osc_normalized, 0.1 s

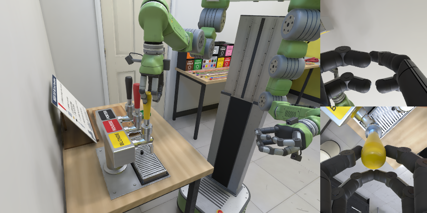R 630 -55 356, 0 0 -100, -86 -51 0, 24, tips 19 -19 146, 18 20 146, -18 4 141, -18 -5 141. L 522 283 292, 92 -36 -16, 40 85 34, 0, tips 0 0 147, 18 -11 108, -18 -11 108, -18 11 108. Base. Camera 1010 352 605, -64 -62 -45, -71 70 4

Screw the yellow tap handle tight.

[0.027, 0.002, 0.000, 0.002, 0.010, -0.315, 0.86, 0.000, 0.000, 0.000, 0.000, 0.000, 0.000, 0.000, 0.000, 0.000, 0.000, 0.000, 0.000, 0.000, 0.000, 0.000, 0.000, 0.000, 0.000, 1.00, 0.000, 0.000, 0.000, 0.000, 0.000, 0.000, 0.000, 0.000, 0.000, 0.000, 0.000, 0.000, 0.000, 0.000, 0.000]
